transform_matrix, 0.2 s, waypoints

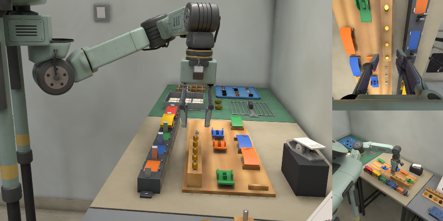R 577 -320 107, -1 0 -100, -94 34 2, 44. Base. Camera 287 -1147 350, 24 94 -25, 97 -25 1
matrix: -0.340 -0.940 -0.015 0.577 -0.940 0.340 0.003 -0.320 0.002 0.015 -1.000 0.107; gripper: 0.044
base: 0.000 0.000 0.000

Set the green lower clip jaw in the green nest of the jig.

matrix: -0.336 -0.942 -0.009 0.584 -0.942 0.336 -0.006 -0.368 0.009 0.007 -1.000 0.101
